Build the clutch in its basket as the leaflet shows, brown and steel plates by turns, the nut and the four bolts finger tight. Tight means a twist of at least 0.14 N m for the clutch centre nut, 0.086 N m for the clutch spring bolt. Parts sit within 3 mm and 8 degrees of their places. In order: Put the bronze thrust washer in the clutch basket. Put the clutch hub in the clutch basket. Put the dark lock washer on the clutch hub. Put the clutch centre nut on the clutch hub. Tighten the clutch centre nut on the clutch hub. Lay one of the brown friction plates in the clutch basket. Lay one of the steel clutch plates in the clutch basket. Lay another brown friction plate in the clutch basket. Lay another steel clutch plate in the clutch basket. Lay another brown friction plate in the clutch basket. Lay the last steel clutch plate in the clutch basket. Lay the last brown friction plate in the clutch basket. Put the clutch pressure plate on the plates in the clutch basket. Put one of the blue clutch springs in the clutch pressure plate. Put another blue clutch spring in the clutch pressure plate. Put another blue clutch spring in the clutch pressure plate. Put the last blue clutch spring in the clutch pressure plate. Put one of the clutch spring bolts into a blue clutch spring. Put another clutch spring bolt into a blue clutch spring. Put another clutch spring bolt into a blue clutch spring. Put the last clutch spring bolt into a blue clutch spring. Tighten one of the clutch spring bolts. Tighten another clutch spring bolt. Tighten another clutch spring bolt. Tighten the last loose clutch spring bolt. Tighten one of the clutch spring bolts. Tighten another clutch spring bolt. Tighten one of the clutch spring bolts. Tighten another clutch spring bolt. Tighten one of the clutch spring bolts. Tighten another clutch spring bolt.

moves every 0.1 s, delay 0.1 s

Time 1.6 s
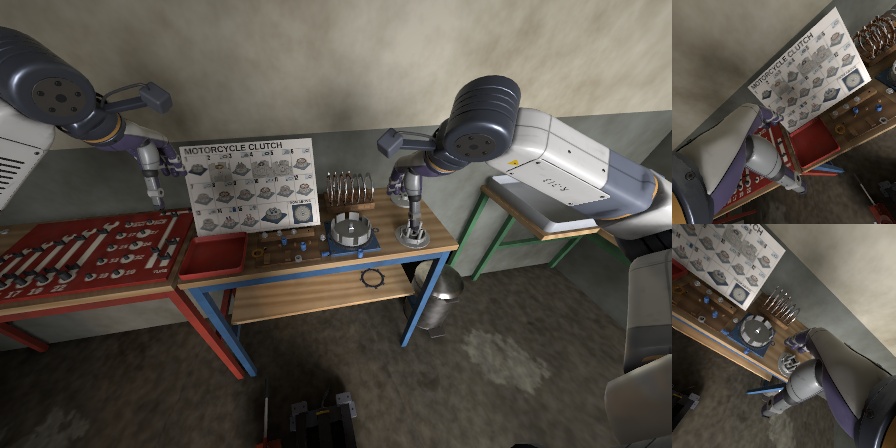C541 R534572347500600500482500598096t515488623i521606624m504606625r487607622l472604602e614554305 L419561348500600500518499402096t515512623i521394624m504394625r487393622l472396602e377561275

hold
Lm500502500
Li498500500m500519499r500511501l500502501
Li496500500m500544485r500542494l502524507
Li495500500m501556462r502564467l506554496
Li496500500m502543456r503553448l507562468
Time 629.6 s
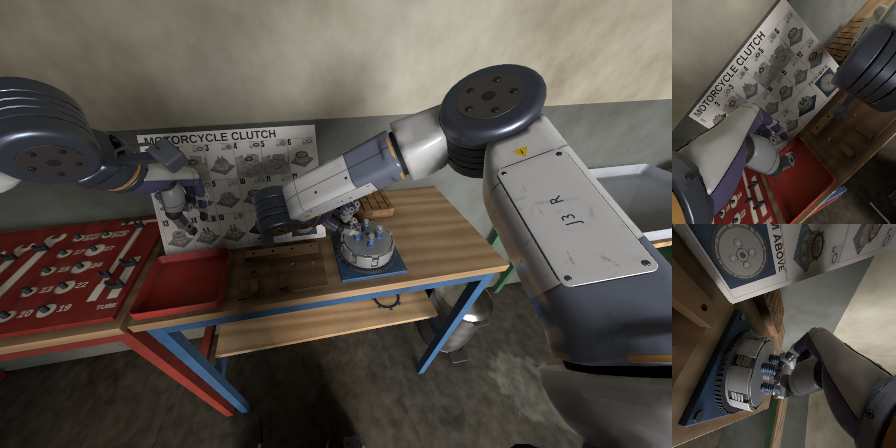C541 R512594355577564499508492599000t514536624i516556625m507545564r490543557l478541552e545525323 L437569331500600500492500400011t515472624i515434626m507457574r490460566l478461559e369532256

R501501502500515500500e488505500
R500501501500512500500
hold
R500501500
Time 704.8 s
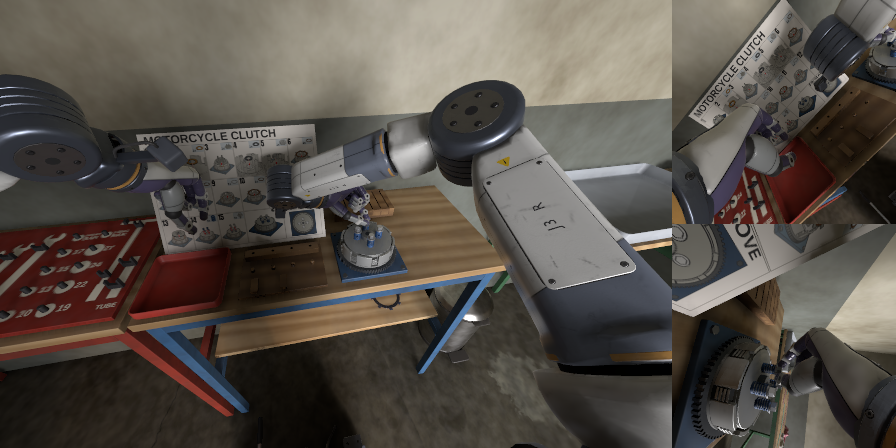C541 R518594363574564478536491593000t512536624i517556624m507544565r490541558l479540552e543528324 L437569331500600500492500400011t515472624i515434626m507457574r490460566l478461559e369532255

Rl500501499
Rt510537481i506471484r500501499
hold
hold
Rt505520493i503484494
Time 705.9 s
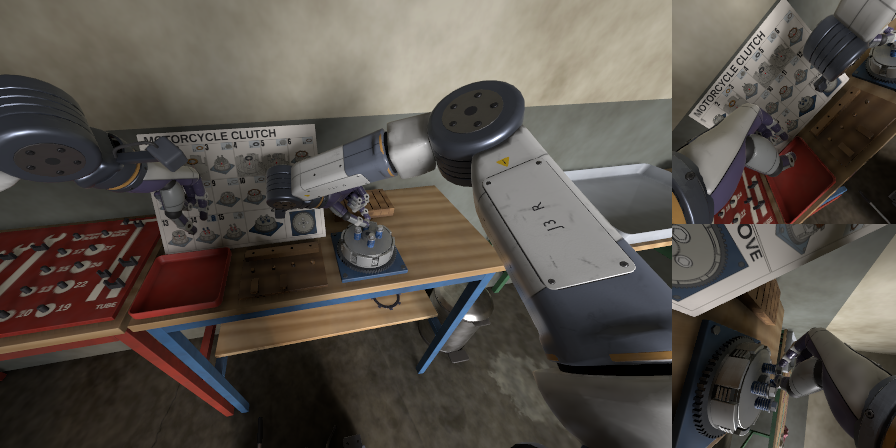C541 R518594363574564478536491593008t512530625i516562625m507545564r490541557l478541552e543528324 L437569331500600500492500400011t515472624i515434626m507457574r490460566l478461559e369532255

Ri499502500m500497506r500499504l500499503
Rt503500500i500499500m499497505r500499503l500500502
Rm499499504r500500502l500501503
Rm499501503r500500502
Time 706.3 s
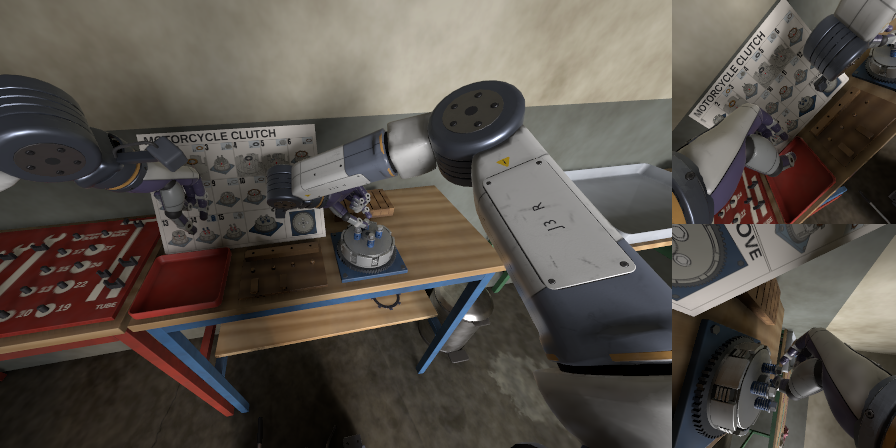C541 R518594363574564477536491593010t513529624i515566625m507543570r490540562l478539555e543528324 L437569331500600500492500400011t515472624i515434626m507457574r490460566l478461559e369532255

Rt503499500m500500502r500500502
Rm500500502r500500502l501500501
Rt503499501r500501502l501499502
Rm500501501
Rt502498501
hold
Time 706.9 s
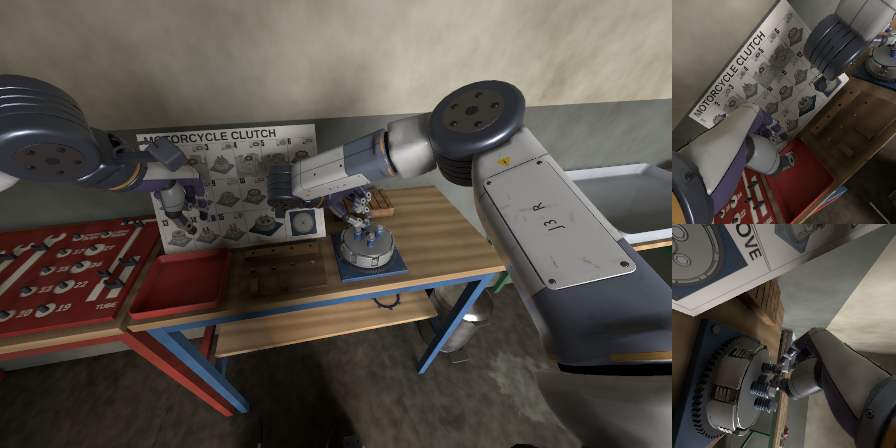C541 R518594363574564477536492593009t515530624i516565625m506543574r491540566l479539560e543528324 L437569331500600500492500400011t515472624i515434626m507457574r490460566l478461559e369532255

R500500500
R500497500t502498500
R500494500500499500500
R499492499500492500500t501498500
R499491497500484500500t499500500
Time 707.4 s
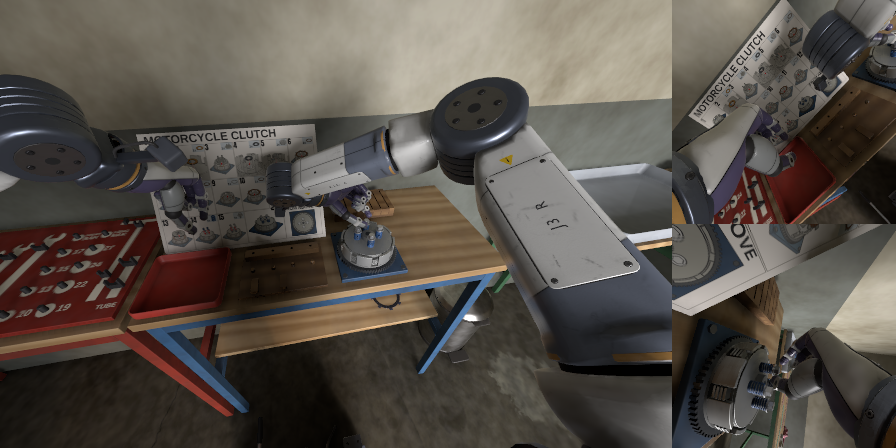C541 R518592363574564479534492594011t517528625i516565625m506544574r491540566l479539560e544528324 L437569331500600500492500400011t515472624i515434626m507457574r490460566l478461559e369532255

R500493496500476500500t498501500
R501494496500472500500
R500496496500470500500
R499498494500471500500
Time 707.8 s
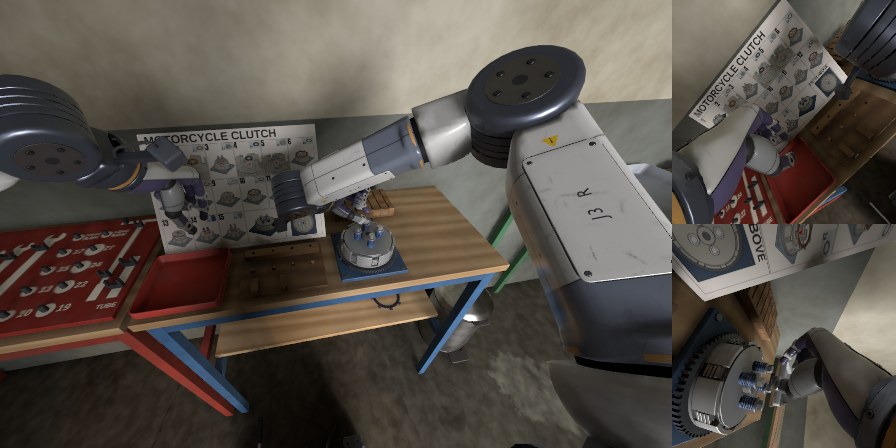C541 R518589362577564506499492600010t515529625i516565625m506544574r491540566l479539560e551520322 L437569331500600500492500400011t515472624i515434626m507457574r490460566l478461559e369532255

R494500488500478500500
R489502483500488500500
R486505482500493501500
R487508484499494500500
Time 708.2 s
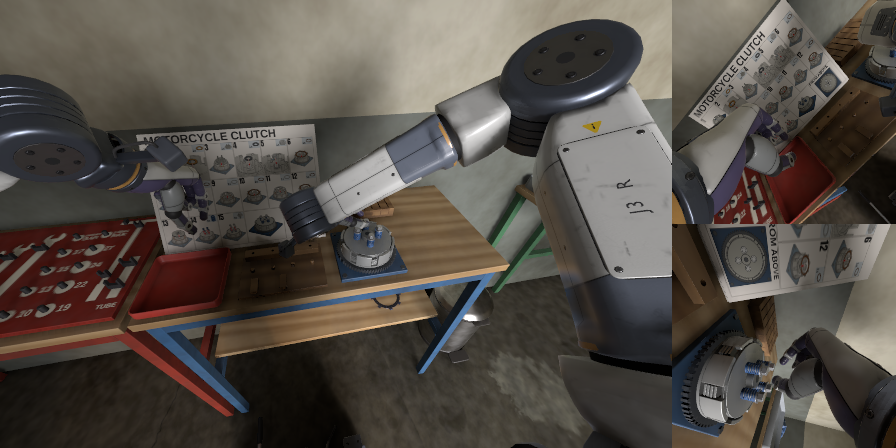C541 R514590358572563527472491596010t515529625i516565625m506544574r491540566l479539560e557516319 L437569331500600500492500400011t515472624i515434626m507457574r490460566l478461559e369532256

R493509490
R498509496
R500507500
R500505501
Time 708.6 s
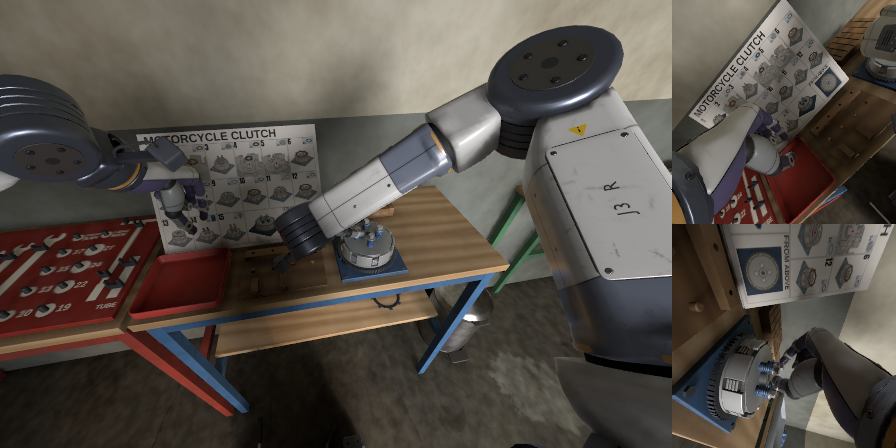C541 R512593354571564530468492594010t515529625i516565625m506544574r491540566l479539560e555517320 L437569331500600500492500400011t515472624i515434626m507457574r490460566l478461559e369532255

hold
hold
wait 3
R500500500500500501500t500505500i500497501
hold
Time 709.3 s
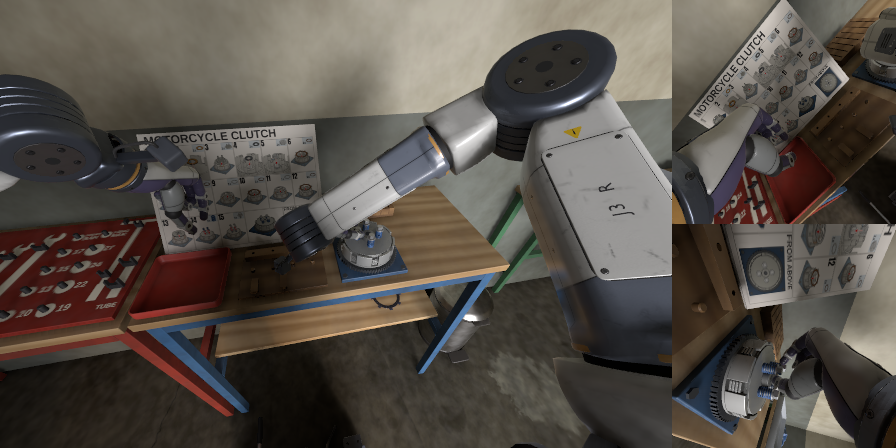C541 R512594354571564529468492594009t515530625i516565625m506544574r491540566l479539560e555518320 L437569331500600500492500400011t515472624i515434626m507457574r490460566l478461559e369532255

R500499500t500505500i500496500
Rt500500499i500493500
Ri500493500
Ri501494500
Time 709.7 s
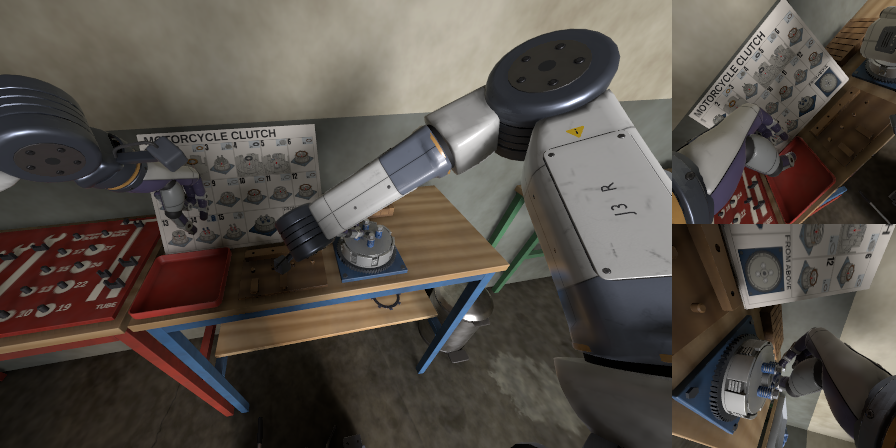C541 R512594354571564529468492594005t514531624i516559626m506544574r491540566l479539560e555517320 L437569331500600500492500400011t515472624i515434626m507457574r490460566l478461559e369532256

Rt501507498i501493497l500500499
R500501499500501500500t502517495i503485493m500500497r499500498l500500497
R500501500500508500500t503521494i504481491r500500497
R499501502500516500500t503521493i504478490m500500497l501500497
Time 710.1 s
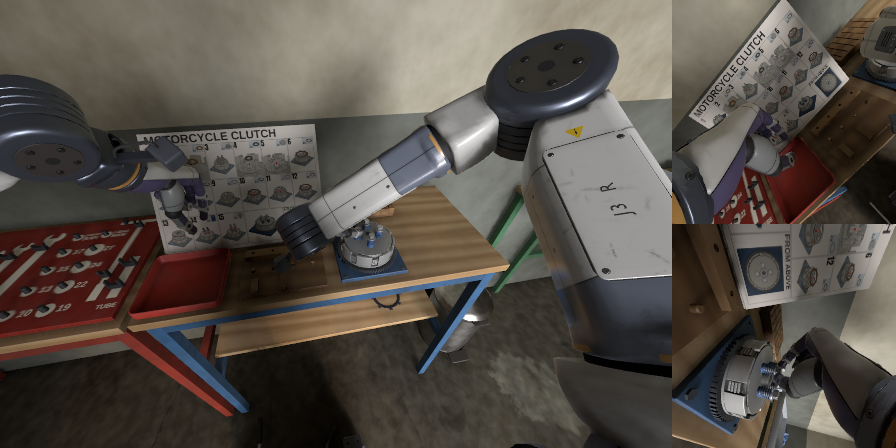C541 R512594354571564528470492595001t514535623i516557625m506544573r490540565l479539558e554517320 L437569331500600500492500400011t515472624i515434626m507457574r490460566l478461559e369532255

R499501502500520500500t503523491i504474488m500500497r500500497l501501497
R498502502499519500500t503527488i502471485m500500497r500500497
R499501501499512500500t505530486i505469483m500500497l500500498
Rt507534483i507467481m500500497r500500497l500500498
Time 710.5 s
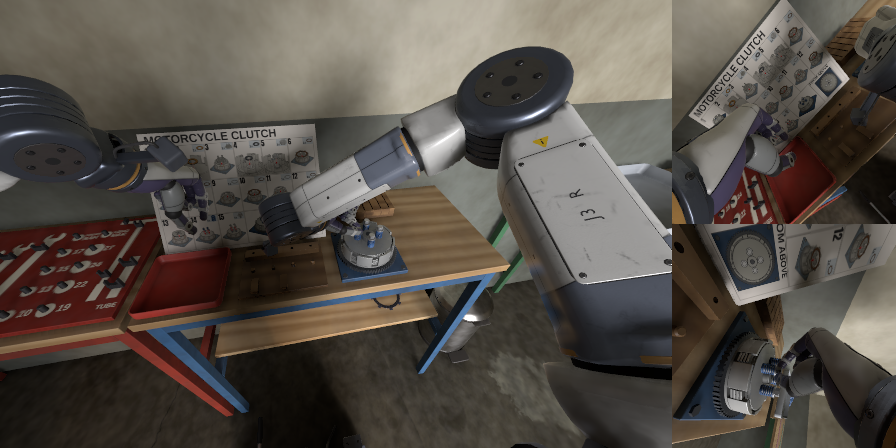C541 R512594355576564508496492600000t513535624i516555625m506544569r490540561l479540555e548521321 L437569331500600500492500400011t515472624i515434626m507457574r490460566l478461559e369532255

Rt508535482m500500497l500500498
Ri507468481m500500497r500501497l500501498
Rm500500497l500501498
hold
Rm500501498r499501499l500501499
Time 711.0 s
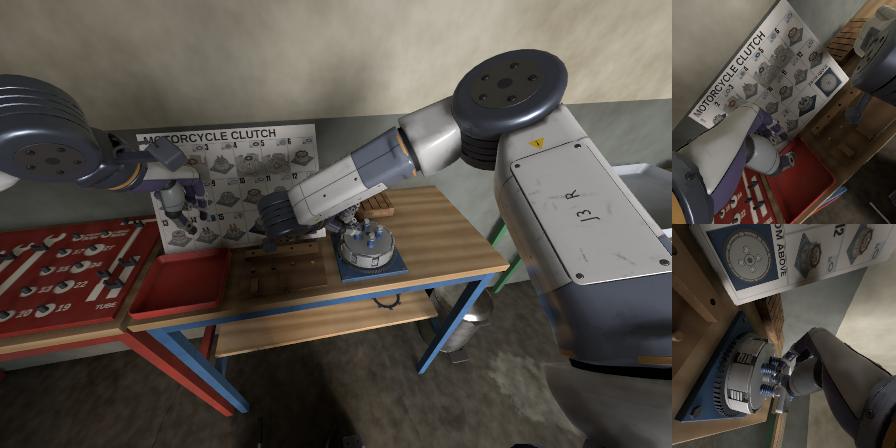C541 R512594355576564508497492600000t513535624i516555625m506545564r490541557l478541551e547521321 L437569331500600500492500400011t515472624i515434626m507457574r490460566l478461559e369532255

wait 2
R500501500500509500500m500500499r500501499
R500501501500516500500
R500501501499512500500
R500500500499505500500
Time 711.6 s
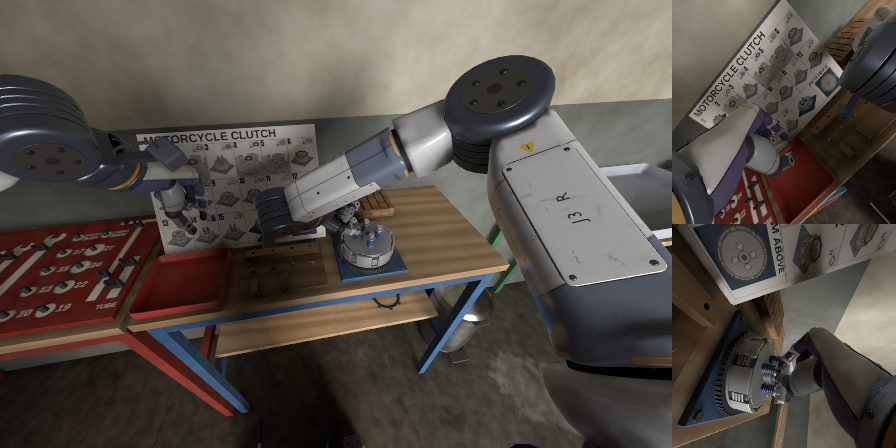C541 R512594355576565500508491599000t512535624i516555625m506545563r490542556l478542551e545523322 L437569331500600500492500400011t515472624i515434626m507457574r490460566l478461559e369532255

Rt510535482i507469482r500501499
hold
hold
R500501500500508500500
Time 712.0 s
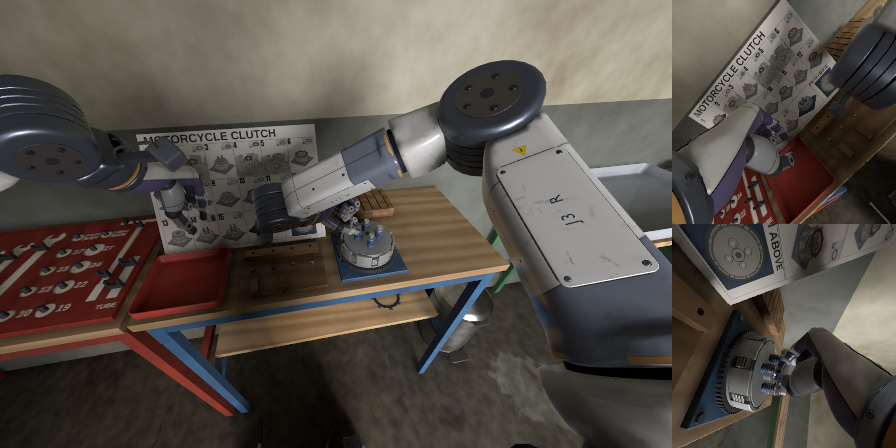C541 R512594355576565496512492599000t513535624i516555625m506545563r490543556l478542551e544524322 L437569331500600500492500400011t515472624i515434626m507457574r490460566l478461559e369532255

R501501501500515500500
R500501501499513499500
hold
R500500499
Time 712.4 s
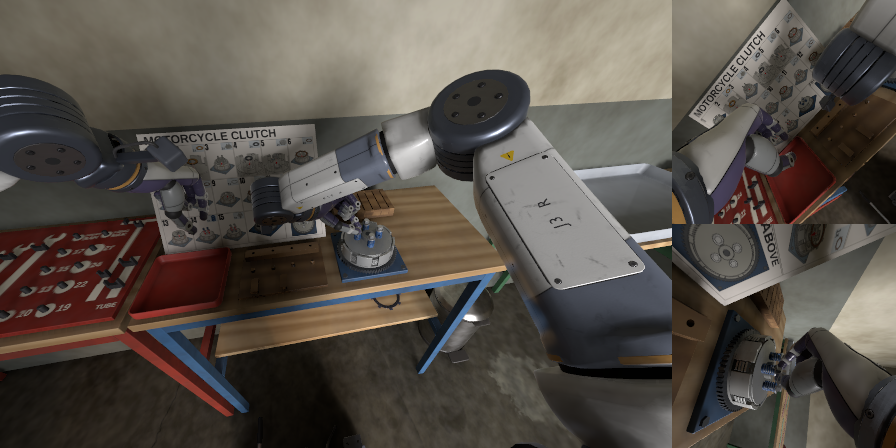C541 R512594355575564486526492596000t513535624i516555625m506545563r490543556l478542551e542526323 L437569331500600500492500400011t515472624i515434626m507457574r490460566l478461559e369532255

hold
hold
R500501500500508500500e492499498
R501501501500515500500t510535481e487501498
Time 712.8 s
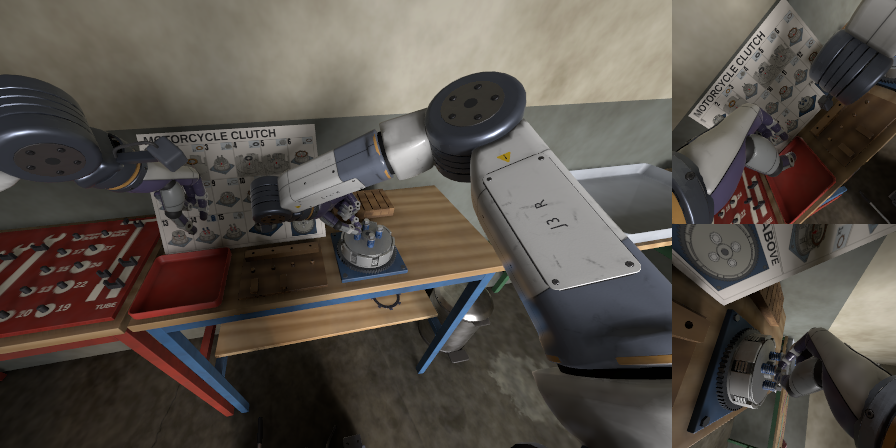C541 R512594355575564484527492596000t513535624i516555625m506545563r490543556l478542551e541526323 L437569331500600500492500400011t515472624i515434626m507457574r490460566l478461559e369532255

R500500501500513500500
hold
hold
Rt511536481i507470483
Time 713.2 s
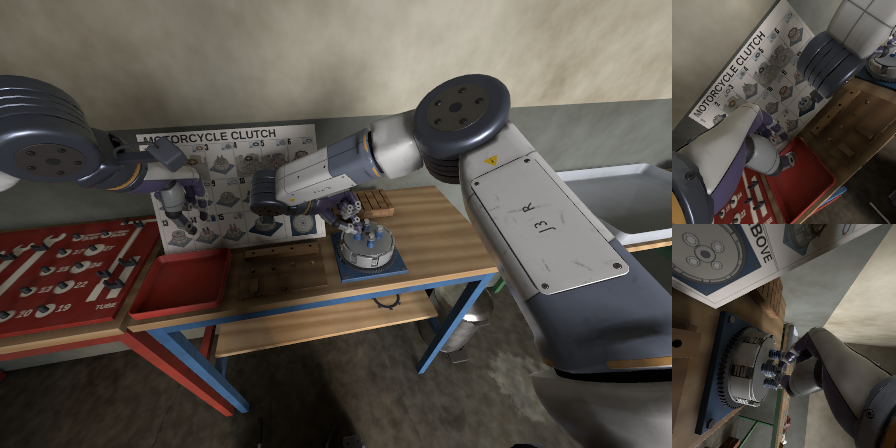C541 R512594355572564475540491591000t513535624i516555625m506545563r490543556l478542551e538527322 L437569331500600500492500400011t515472624i515434626m507457574r490460566l478461559e369532255

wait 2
Rt506519493i503484493
Rt499500500i500499500
Rt500498500i500502500
Rt500496500i499504500
Rt501494500i499507500m500500502r500499502l500499501
R501501499t502494500i499508500m500497504r500496503l500499504
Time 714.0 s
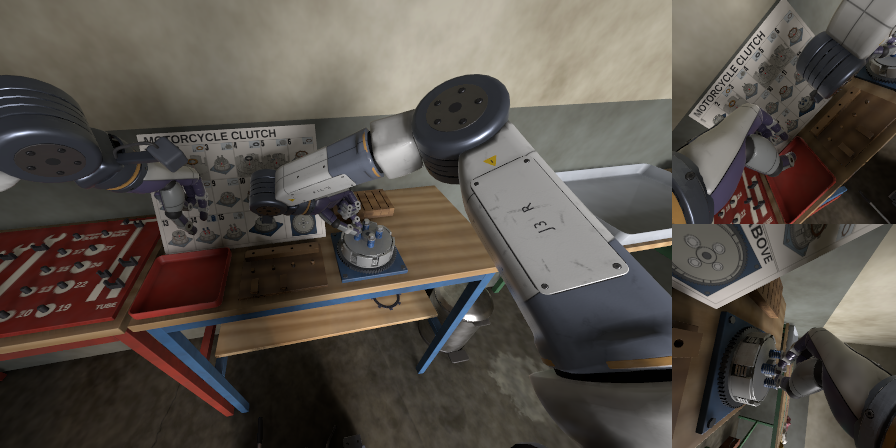C541 R512594355572564474540491591004t512532624i516558625m506545563r490543556l478542551e538527322 L437569331500600500492500400011t515472624i515434626m507457574r490460566l478461559e369532255

Rt502497500i499508500m500500505r500499505l500499503
Ri500503500m500498506r500499504l501499505
Rm500502505r500501505l500500503
Rm500500506r500499505l500500503
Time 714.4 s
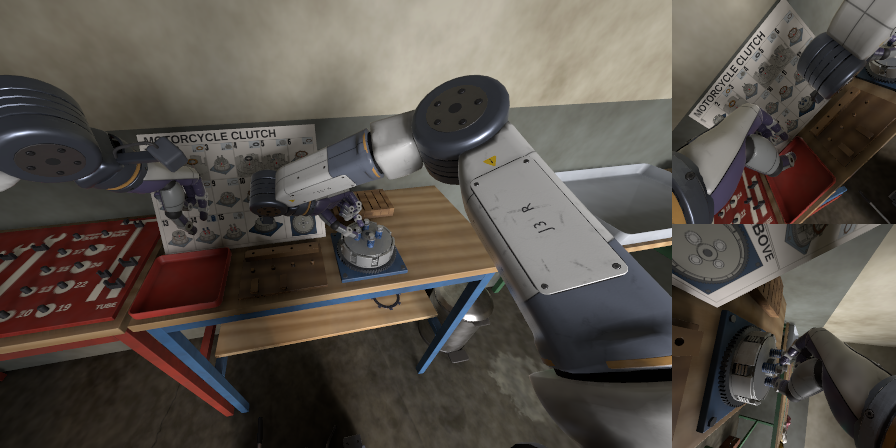C541 R512594355572564474540492591013t514527624i515567625m507544568r490541560l478540555e538527322 L437569331500600500492500400011t515472624i515434626m507457574r490460566l478461559e369532255

Rr500499504l500500502
Rr500500502
Rr500500501
Rm500500501l501500501
hold
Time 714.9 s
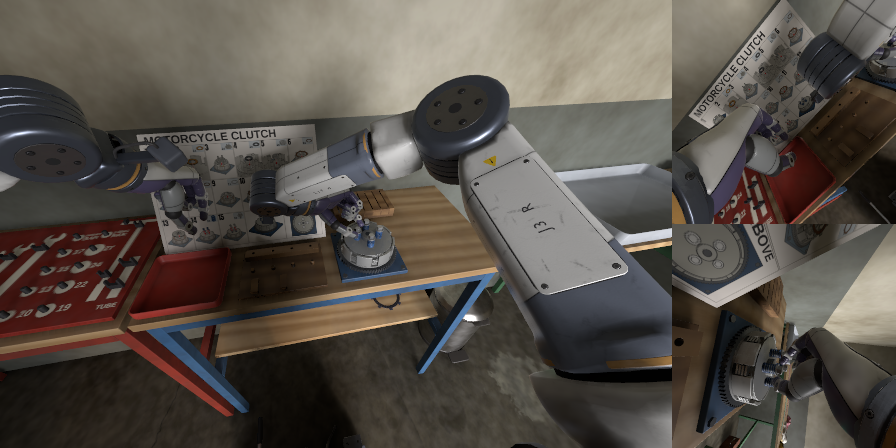C541 R512594355572564474540492591012t514528624i515566625m507543574r490540566l479540559e538527322 L437569331500600500492500400011t515472624i515434626m507457574r490460566l478461559e369532255

Rl500499501
Rl500499501
R500499500t501499500
R500496500t502507498i501493498m500500499r500500499l500500499
R500493500500499500500t501502500i500498500m499500500r500500501l501500500
R500492499500492500500t501511497i501490497m500500499r500500499l500500499
R499492498500483500500t502520493i503481492m500500497r500500497l501500498
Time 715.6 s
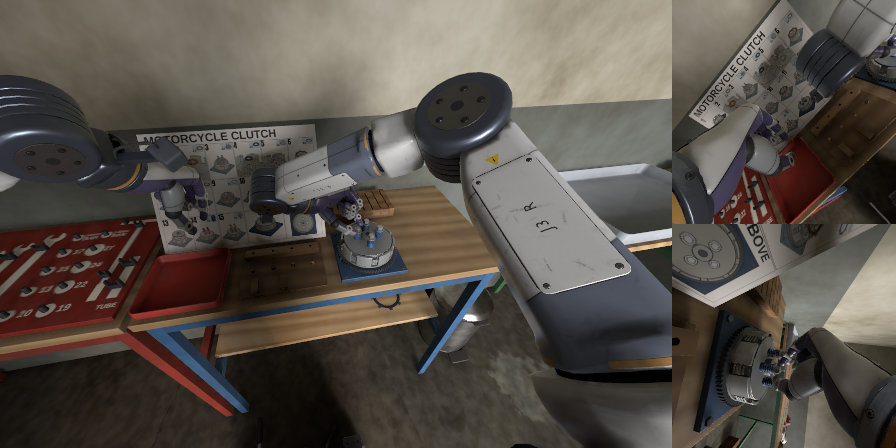C541 R512593355572564474540492591006t516531623i516562624m506543574r490540565l479539559e538526322 L437569331500600500492500400011t515472624i515434626m507457574r490460566l478461559e369532255

R499493496500476500500t499496501i499503501m500500501r499500500l500500501
R500494495500472500500t500502500i500499500m500500499r499500500l500500499
R500496495500470500500t499489504i498512504m500500502r500500502l500500502
R502498495500472500500
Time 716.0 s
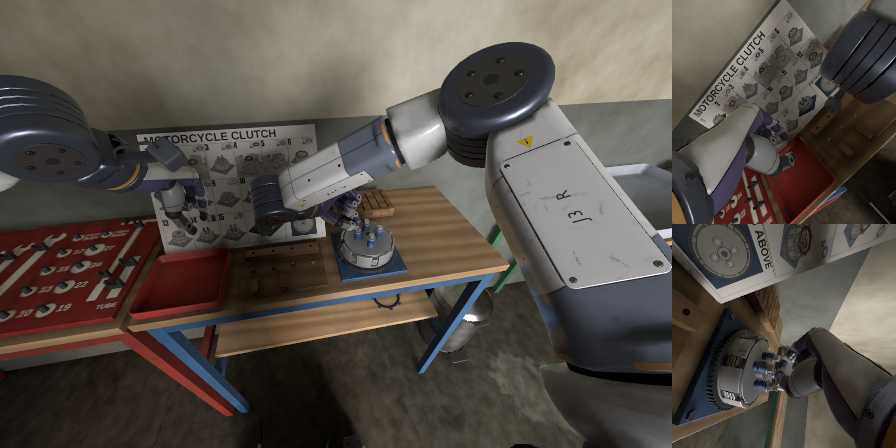C541 R512590355577564498509491599000t515535622i516558623m506543573r490540565l479539559e544519320 L437569331500600500492500400011t515472624i515434626m507457574r490460566l478461559e369532255

R509500491i499507502
R516502488500500500500
R517505488499507500500
R514507490499507500500
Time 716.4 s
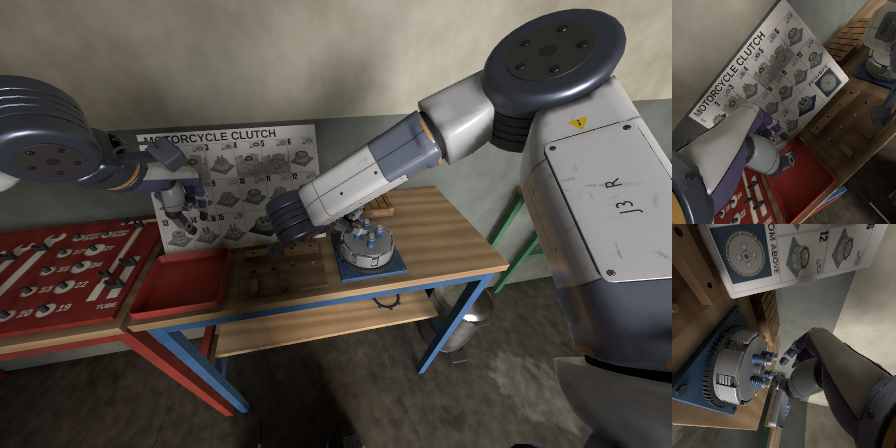C541 R515589352575564516487491599009t515530624i515564625m507543574r490540566l479539560e552514318 L437569331500600500492500400011t515472624i515434626m507457574r490460566l478461559e369532256

R509509494
R503509497
R500507499
R499505500
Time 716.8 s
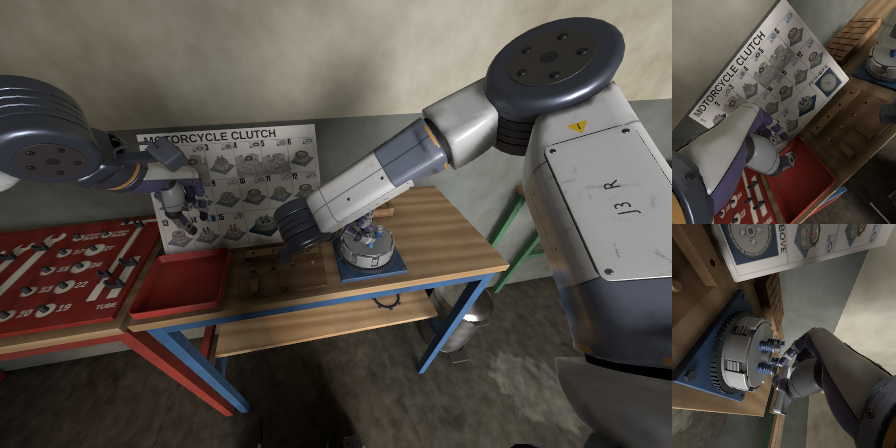C541 R519593349576564511493492599009t515530624i515564625m507543574r490540566l479539560e553516319 L437569331500600500492500400011t515472624i515434626m507457574r490460566l478461559e369532255

hold
hold
hold
hold
hold
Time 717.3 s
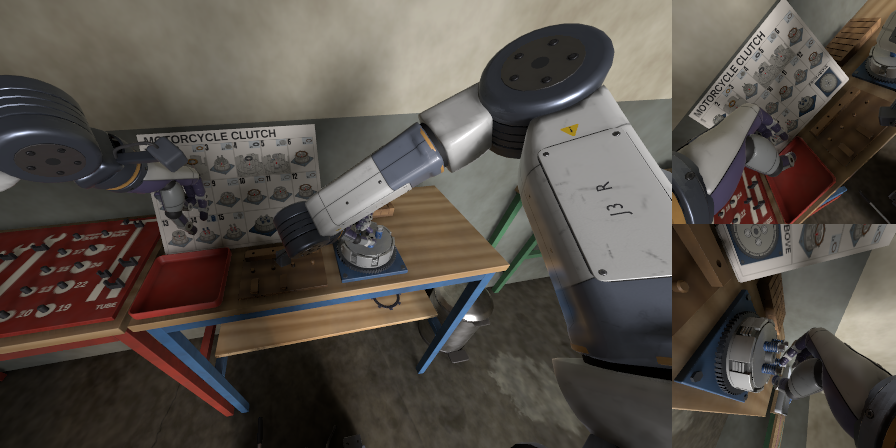C541 R519594349576564511493492599009t515530624i515564625m507543574r490540566l479539560e553516320 L437569331500600500492500400011t515472624i515434626m507457574r490460566l478461559e369532255

Rt500506500i500496500
R500499501500501500500
Ri500496500
Rt500500499i500496500
Ri500496500
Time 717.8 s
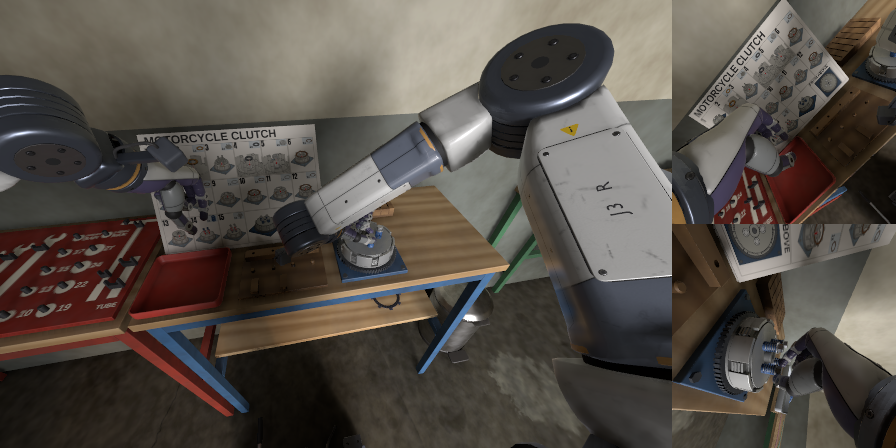C541 R519594349576564510494492599004t515533625i516560625m507543574r490540566l479539560e552516320 L437569331500600500492500400011t515472624i515434626m507457574r490460566l478461559e369532256

Ri501496500
Rt501501500i500499500
R501500500500501500500t502513497i502490496m500500499r500500499l500500498
R500501501500508500500t503519494i503484493m500500497r500500497l501500497
R500501502500516500500t502517494
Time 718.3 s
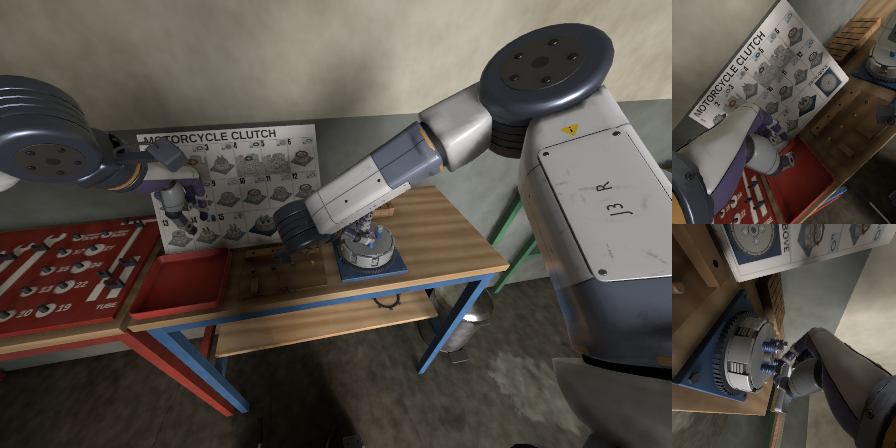C541 R519594349576564507498492600001t515534624i516556625m507544573r490540565l479539558e552517320 L437569331500600500492500400011t515472624i515434626m507457574r490460566l478461559e369532256

R500501503500520500500t502516495i502485494m500500497r500500497l501501497
R500501503500519500500t503519493i503481492m500500497r500500497
R500501501500512500500t504523491i503479490m500500497l500500498
Rt505520493i503483493m500500497r500500497l500500498
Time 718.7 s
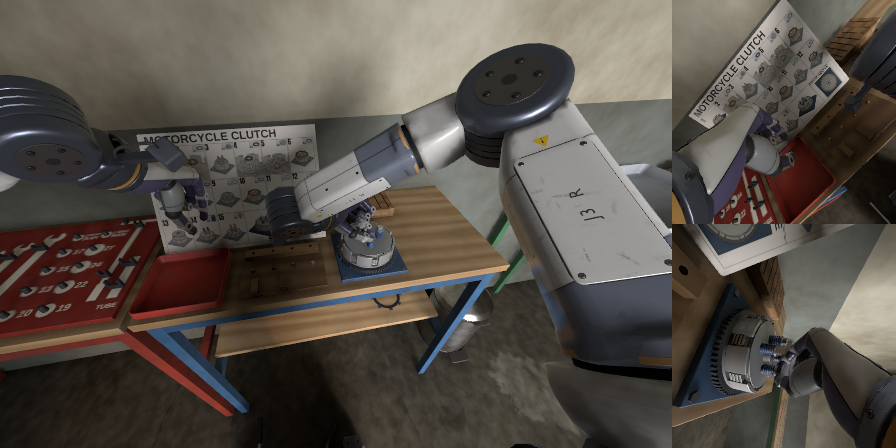C541 R520594349576564488522492597000t514534624i519555625m507544569r490540561l479540555e548521321 L437569331500600500492500400011t515472624i515434626m507457574r490460566l478461559e369532255

Rt505524490i501479490m500500497l500500498
Rt505527488i502476488m500500497r500501497l500501498
Rt506531486i503473485m500500497l500501498
Rt507534484i505470483m500500497l500501498
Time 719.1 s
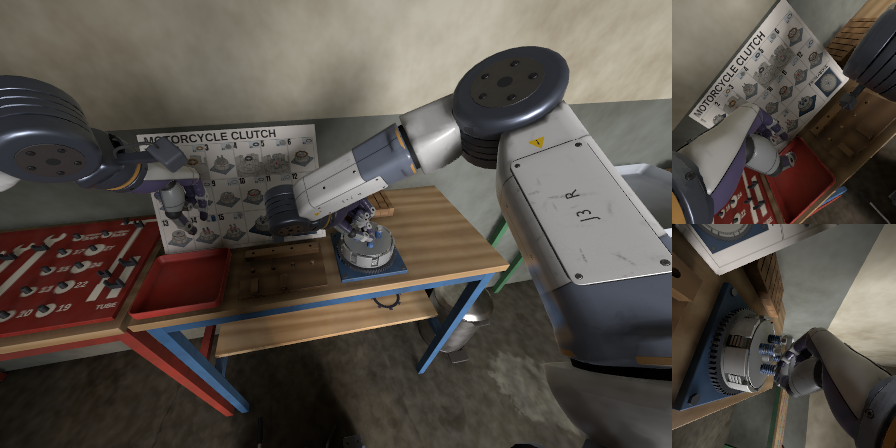C541 R520594349576564488523491597000t513535624i516555624m507544565r490541558l479540553e547521321 L437569331500600500492500400011t515472624i515434626m507457574r490460566l478461559e369532255

Rt508535482i507469482m500501498r499501498
R500500499m500501498l500501499
Rl500501499
R500500500500504500500r500502499
R500500501500512500500
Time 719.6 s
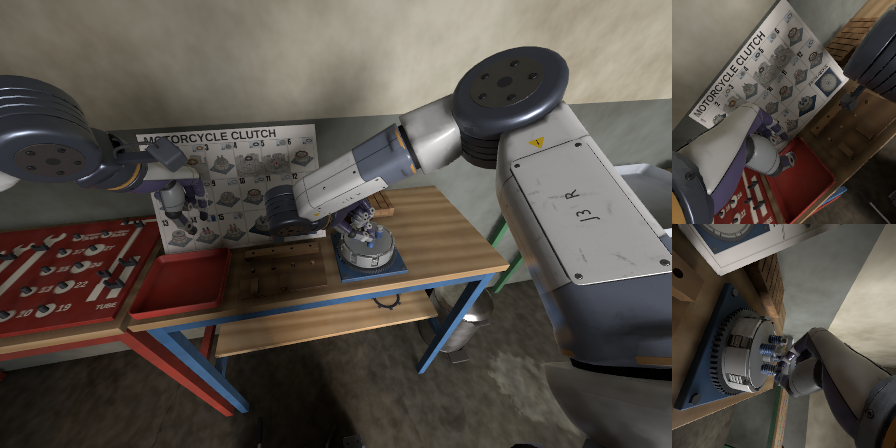C541 R520594349576564488523492597000t513535624i516555624m507545563r490541556l478542551e547521321 L437569331500600500492500400011t515472624i515434626m507457574r490460566l478461559e369532255

R500500502500514500500
hold
R500500500
R500500499500501500500
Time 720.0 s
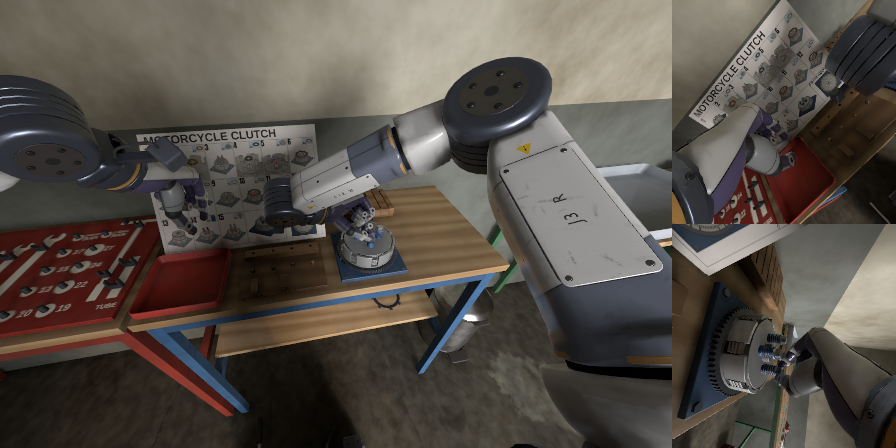C541 R520594349573564477536492593000t513535624i516555624m507545563r490543556l478542551e545523322 L437569331500600500492500400011t515472624i515434626m507457574r490460566l478461559e369532255

hold
Rt510535482
hold
hold
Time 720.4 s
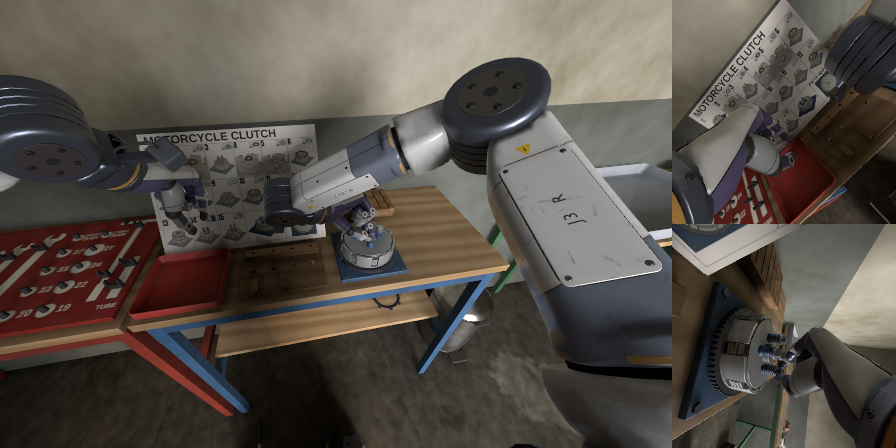C541 R520594349573564477537491593000t513535624i516555624m507545563r490543556l478542551e545523322 L437569331500600500492500400011t515472624i515434626m507457574r490460566l478461559e369532255

Rt505519493i503483493
Rt499500500i500499500
Rt500498500i500502500
Rt500496500i500504500
Rt501493500i499507500m500500502r500499502l500499501
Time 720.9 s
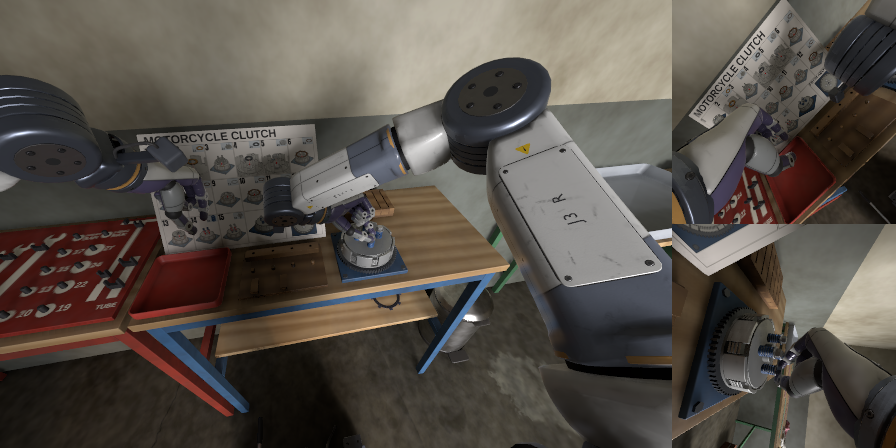C541 R519594349573564477537492593003t513533624i516558625m507545563r490543556l478542551e545523322 L437569331500600500492500400011t515472624i515434626m507457574r490460566l478461559e369532255

Rt502494500i499508500m500497504r500497503l501497503
Rt502497500i499507500m500499507r500498506l500499504
R500500501i499502500m500500504r500499504l500499503
Rm500500503r500500503l500501504
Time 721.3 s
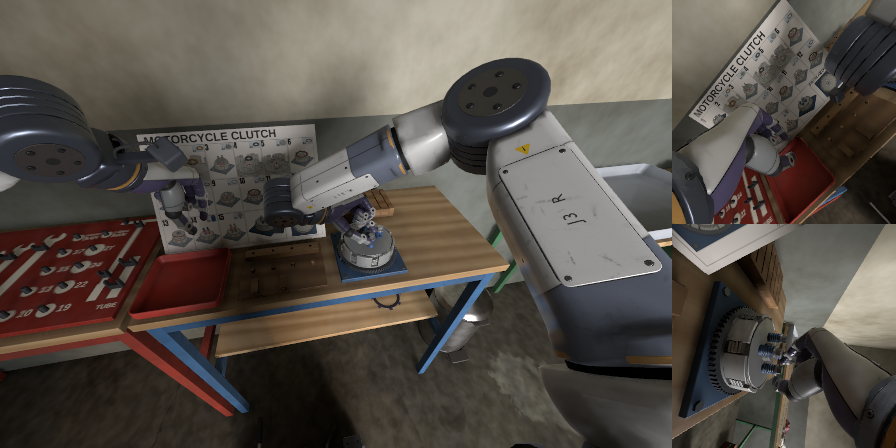C541 R520594349573564477537492593012t515528624i515567625m507543569r490541561l478540555e545523322 L437569331500600500492500400011t515472624i515434626m507457574r490460566l478461559e369532255

Ri500499500m500500502r500500502l501499504
Rr500500502l501499504
Rm499500502r500500502
Rm499500502r500500502
Rm500500502r500500502
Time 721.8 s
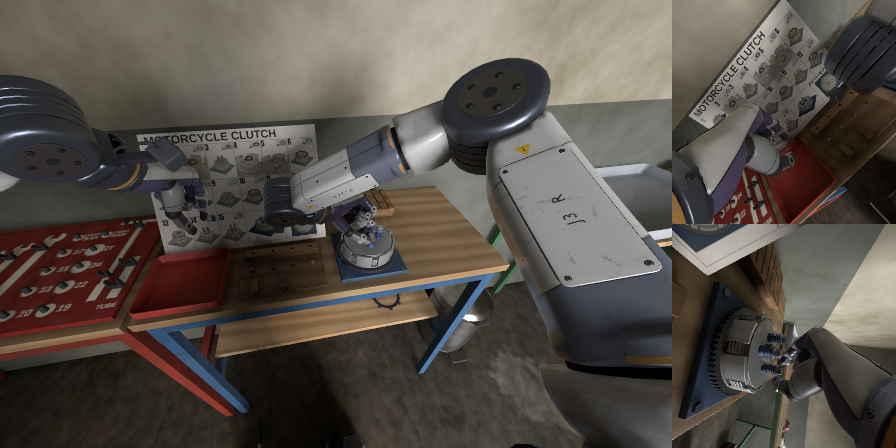C541 R520594349573564477537492593011t515528624i515566625m506543572r490540565l479539559e545523322 L437569331500600500492500400011t515472624i515434626m507457574r490460566l478461559e369532255

Rm500500502r500500502
Rm500500502
hold
R500500500500497500500m500501502
R500500498500485500500
R499500496500474500500
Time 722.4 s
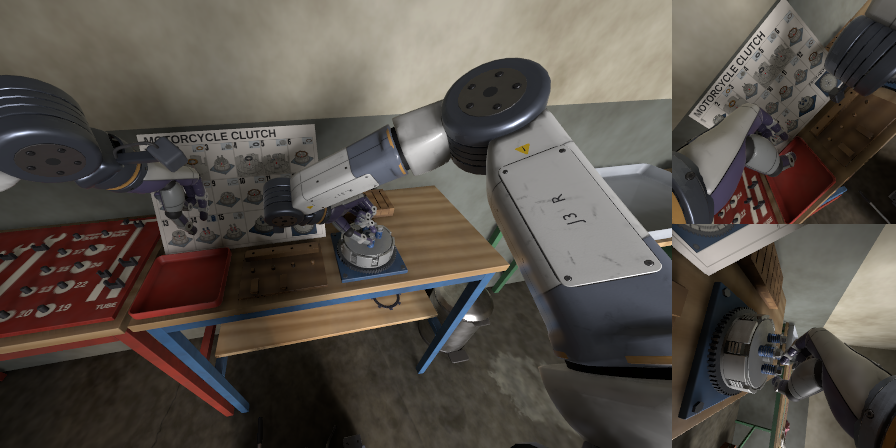C541 R520594349574564480533491594011t515528624i515566625m506543574r490540566l479539559e547522322 L437569331500600500492500400011t515472624i515434626m507457574r490460566l478461559e369532255

R500500496500479500500
R500500498
hold
hold
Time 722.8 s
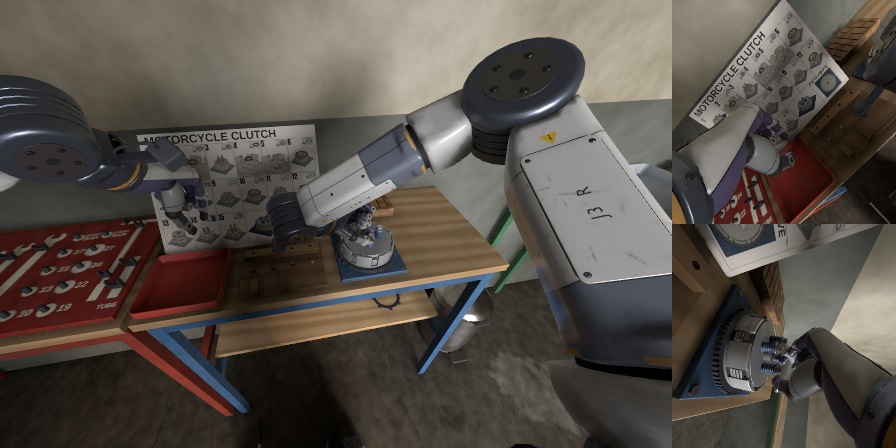C541 R519594349577564498510491599012t515528624i515566625m506543574r490540566l479539559e549519321 L437569331500600500492500400011t515472624i515434626m507457574r490460566l478461559e369532256

hold
hold
hold
hold
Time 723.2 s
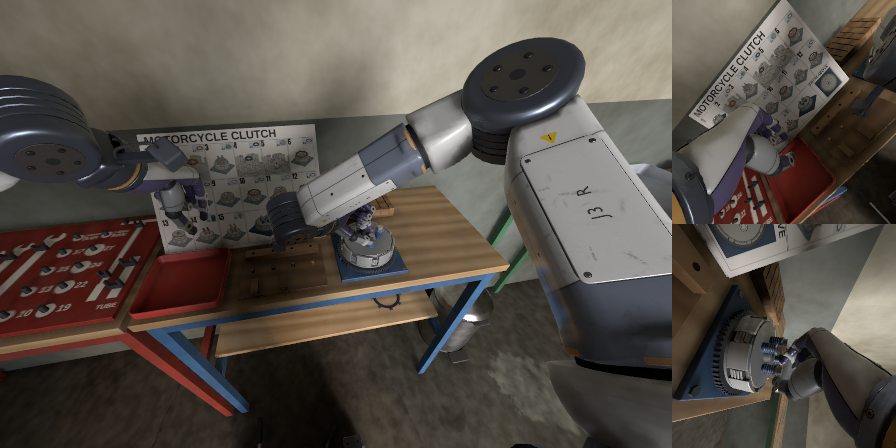C541 R519594349577564497511492599012t515528624i515566625m506543574r490540566l479539559e549519321 L437569331500600500492500400011t515472624i515434626m507457574r490460566l478461559e369532256

hold
R500500500499500500500t500504500i500496500
hold
hold
Rt500503500i500496500
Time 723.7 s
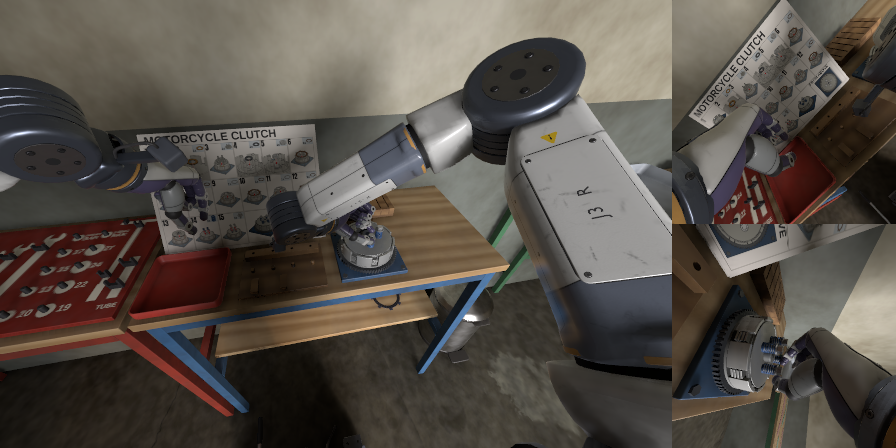C541 R519594349577564497511492599007t515531624i515563625m506543574r490540566l479539559e549519321 L437569331500600500492500400011t515472624i515434626m507457574r490460566l478461559e369532255

Rt500498500i500496500
hold
Rt500498500i500496500
R500500500500501500500i500496500
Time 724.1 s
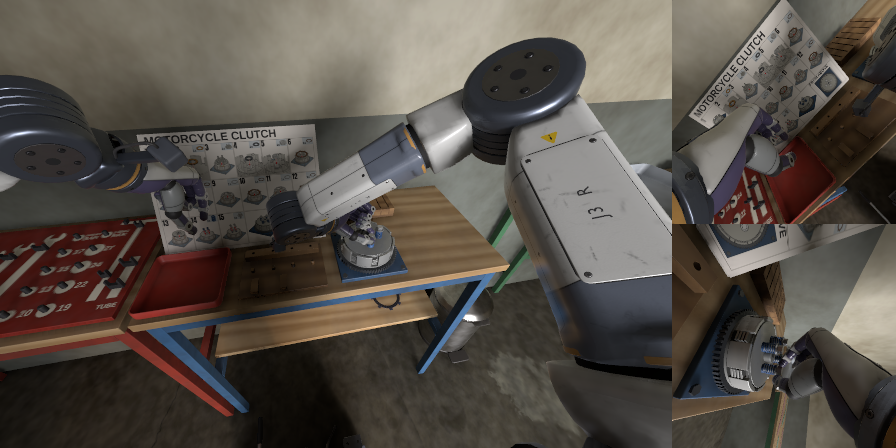C541 R519594349577564497511492599007t515530624i516559625m506544574r490540566l479539559e549519321 L437569331500600500492500400011t515472624i515434626m507457574r490460566l478461559e369532255

R500500501500508500500t501506499i501495498
R500500502500515500500t501507499i501494498m500500498r500500499l500500499
R500501503500520500500t501509498i502492497m500500497r500500498l500500498
R500500502500519500500t501508498i502491497r500500497
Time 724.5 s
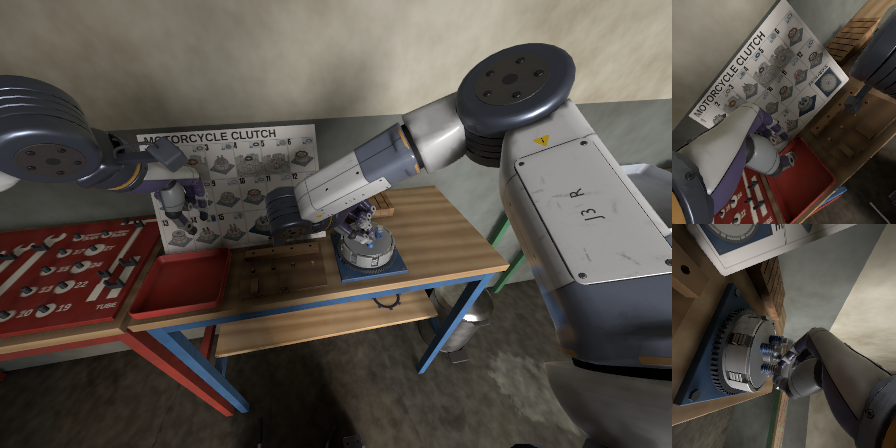C541 R520594349576564488522492597003t515532624i516557625m506544574r490540566l479539559e548521321 L437569331500600500492500400011t515472624i515434626m507457574r490460566l478461559e369532256

R500501501500512500500t501509498i501490497m500500497l500501498
Ri501489496r500501498
Rt503510497i502488496m500500498l501501498
Rt503512496i502487495r500501498
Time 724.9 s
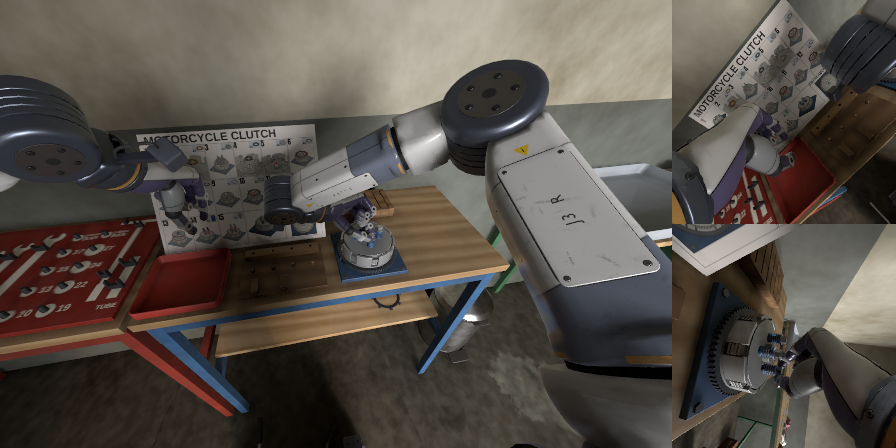C541 R519594349572564475539492592001t514534624i516557625m506544570r490541562l478540556e545524322 L437569331500600500492500400011t515472624i515434626m507457574r490460566l478461559e369532255

Rt503513496i502485495m500500498
Rt503514495i502484494l500500499
Rt504515495i503483493
Rt504516495i503482493m500500499r500500499
Rt504517494i504481492
R501500500499505500500t504519493m500500499l500500499
R501501501499513500500t504521493i503479491m500500499r500500499e491499498
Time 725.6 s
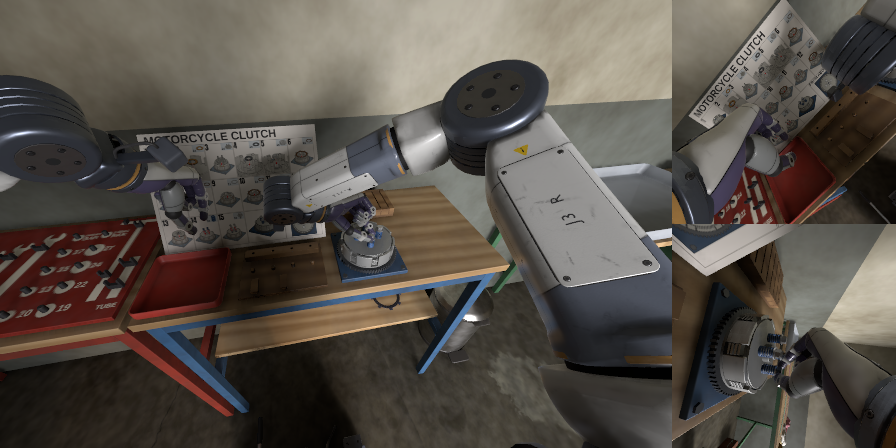C541 R519594349573564475539492592001t514534624i517556625m507544568r490541560l479540555e545523322 L437569331500600500492500400011t515472624i515434626m507457574r490460566l478461559e369532255

R499505502499513501500t502522492
Rt504513495i496481491m500500499
R499502499499502500500t508514494i504480490r499501499
Rt509515493i504479489m500500499l500501499e497498499
